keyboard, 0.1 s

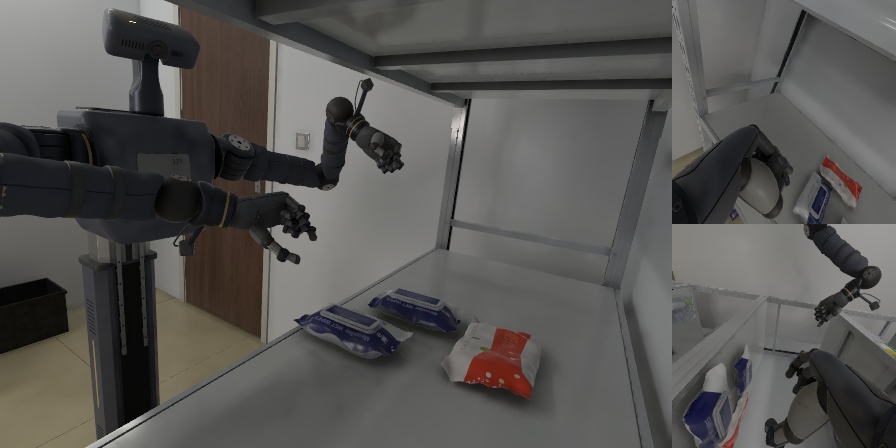R -37 186 613, 85 45 -26, 40 -23 89, 41, tips 15 6 121, 16 80 114, 6 43 74, -10 40 66, -22 39 60. L 142 52 877, 19 56 -80, -90 -22 -37, 0, tips 21 -44 80, 17 -47 124, 6 -44 74, -10 -40 66, -22 -39 60. Camera 328, 2 22 97, 100 -7 0

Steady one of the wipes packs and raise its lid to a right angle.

R> d3 r2 w2 i2 e3 j4 x10 L> d5 f8 s12 i3 e4 l3
